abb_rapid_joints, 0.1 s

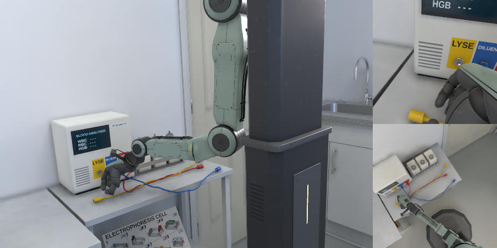R joints -20 -3 89 3 -41 38, 554 230 32, 8 47 -88, 99 -16 0, 12, tips 23 34 129, 23 79 131, 8 52 90, -14 48 80. Torso joints 776. Base. Camera -609 738 550, 76 -62 -21, -64 -77 -5
MoveAbsJ [-20.4,-3.0,89.5,3.1,-40.9,38.0], vmax, fine, tool0;
g_MoveTo 12.0;
Set_thumb [22.6,34.4,128.7];
Set_index [23.1,79.1,130.5];
Set_middle [8.1,52.0,89.6];
Set_ring [-13.5,48.1,80.1];
Set_torso [775.8];
Set_base [0.0,0.0,0.0];

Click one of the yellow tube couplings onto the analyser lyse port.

MoveAbsJ [-20.8,-2.8,88.7,2.6,-40.4,38.6], vmax, fine, tool0;
g_MoveTo 12.3;
Set_thumb [22.6,34.5,128.7];
Set_index [23.3,78.7,131.2];
Set_middle [8.1,52.1,89.7];
Set_ring [-13.6,48.1,80.0];
Set_base [0.2,0.0,0.0];
